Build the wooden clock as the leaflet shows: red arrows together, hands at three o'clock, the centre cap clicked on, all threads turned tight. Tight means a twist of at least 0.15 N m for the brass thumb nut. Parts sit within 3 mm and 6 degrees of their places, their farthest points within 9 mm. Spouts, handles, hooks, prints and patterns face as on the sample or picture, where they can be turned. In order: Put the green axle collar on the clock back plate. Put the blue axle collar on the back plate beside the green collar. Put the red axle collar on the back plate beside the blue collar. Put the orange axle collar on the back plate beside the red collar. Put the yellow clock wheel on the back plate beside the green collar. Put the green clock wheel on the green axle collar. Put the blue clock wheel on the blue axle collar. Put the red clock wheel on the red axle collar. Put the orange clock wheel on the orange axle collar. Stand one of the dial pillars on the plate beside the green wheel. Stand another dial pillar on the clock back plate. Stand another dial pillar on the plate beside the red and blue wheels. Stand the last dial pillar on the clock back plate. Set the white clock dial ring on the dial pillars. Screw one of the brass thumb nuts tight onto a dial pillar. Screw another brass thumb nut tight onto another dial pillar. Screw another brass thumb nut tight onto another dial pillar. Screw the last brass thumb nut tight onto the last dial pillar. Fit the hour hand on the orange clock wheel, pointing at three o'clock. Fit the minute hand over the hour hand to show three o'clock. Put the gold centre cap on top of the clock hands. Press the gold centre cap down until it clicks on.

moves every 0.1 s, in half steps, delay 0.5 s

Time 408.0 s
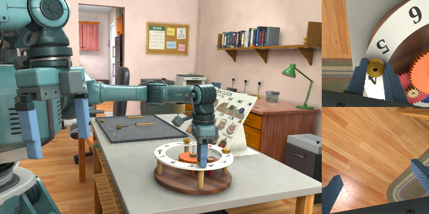C510 R459538363511599495535500594110e395492318 L532581457503600500500500600025e494534522

hold
L499500502500498500510
hold
hold
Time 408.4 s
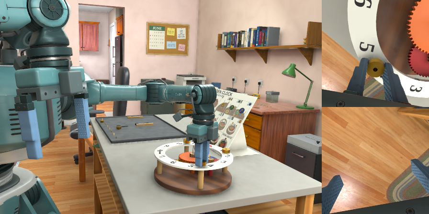C510 R459538363511599495535500594110e395492318 L532581457503600498565500576025e494534523

hold
L500500500500492500500
L500502500500452503500
L501502498503410505500
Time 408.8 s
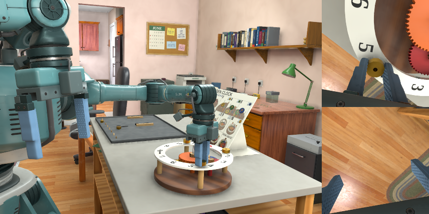C510 R459538363511599495535500594110e395492318 L532581457503600498566500575028e494534523

L501502498502392504500
L501500498500388500500
L500500500500386500500
L500498500500386500500e501494498
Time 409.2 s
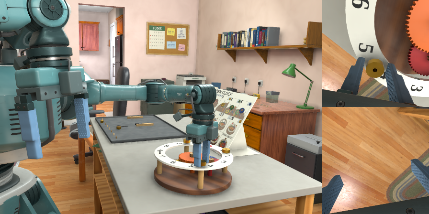C510 R459538363511599495535500594110e395492318 L532581457503600498564500577035e494534523

L500500500500386500500
L500500500500388500500
L499500502500388500500
L500500500500388500500
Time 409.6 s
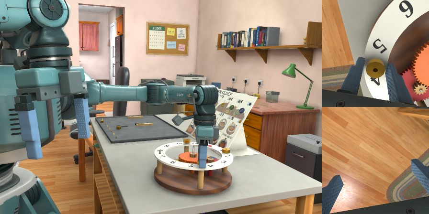C510 R459538363511599495535500594110e395492318 L533581457501600500495500600035e494535522

L500500500500386500500
L500500500500388500500
L500500500500388500500
L500500500500388500500
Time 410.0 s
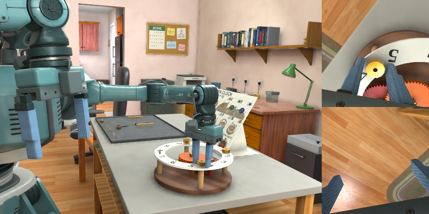C510 R459538363511599495535500594110e395492318 L532581457501600500421501561035e495535522

L500500500500386500500e501496498
L500500500500388500500
L500500500500388500500
L500500500500388500500
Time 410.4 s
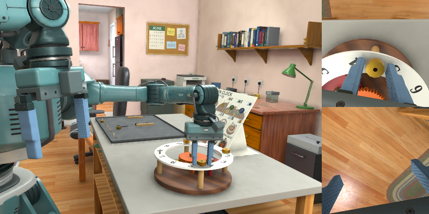C510 R459538363511599495535500594110e395492318 L532581457501600500402500480035e495535522

L500500500500386500500
L500500500500386500500
L500500500500388500500
L500500500502396501465e500494500
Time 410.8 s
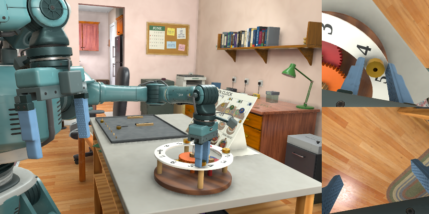C510 R459538363511599495535500594110e395492318 L533581457501600499451500413035e494535522

L500500500502434501500
hold
L498502499500496500500
hold
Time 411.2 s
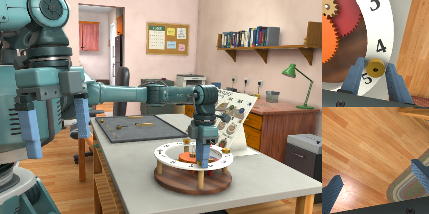C510 R459538363511599495535500594110e395492318 L533581457501600499534499406035e494536522

hold
L498502499500550500500
L498502499500598500500
L498502499500612500500
